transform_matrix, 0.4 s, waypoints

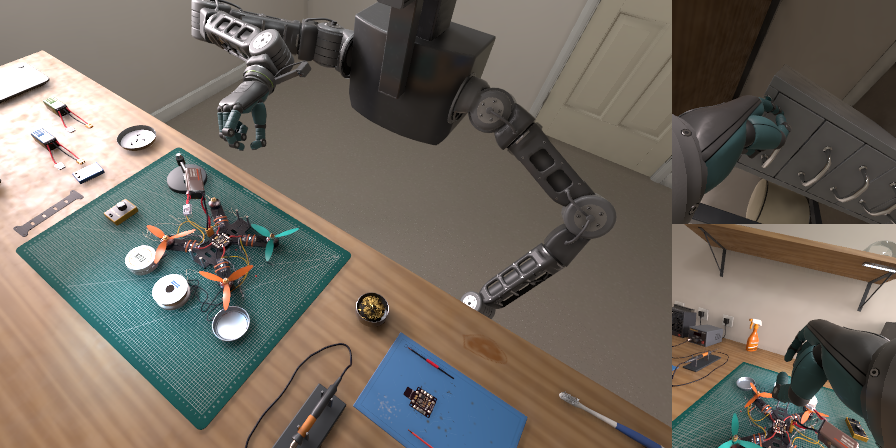R 554 -67 1113, 49 40 -77, 85 -3 52, 10, tips 18 29 107, 18 65 108, 6 44 74, -10 40 66. L 466 517 551, 40 41 -82, -91 5 -42, 0, tips 33 -78 95, 28 -115 119, 5 -41 64, -10 -37 59. Base. Camera 916 377 1596, -53 -33 -78, -59 81 5
right matrix: -0.184 0.852 0.489 0.554 0.914 -0.034 0.404 -0.067 0.361 0.522 -0.773 1.113; gripper: 0.010; thumb: 0.018 0.029 0.107; index: 0.018 0.065 0.108; middle: 0.006 0.044 0.074; ring: -0.010 0.040 0.066
left matrix: 0.125 -0.908 0.400 0.466 -0.911 0.055 0.410 0.517 -0.394 -0.415 -0.820 0.551; gripper: 0.000; thumb: 0.033 -0.078 0.095; index: 0.028 -0.115 0.119; middle: 0.005 -0.041 0.064; ring: -0.010 -0.037 0.059
base: 0.000 0.000 0.000

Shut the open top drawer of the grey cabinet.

right matrix: -0.185 0.853 0.489 0.554 0.914 -0.034 0.405 -0.067 0.362 0.521 -0.773 1.112; gripper: 0.011; index: 0.017 0.066 0.108
left matrix: 0.131 -0.908 0.397 0.478 -0.909 0.049 0.413 0.516 -0.395 -0.416 -0.819 0.550; thumb: 0.032 -0.078 0.095; index: 0.029 -0.111 0.121; middle: 0.005 -0.040 0.064
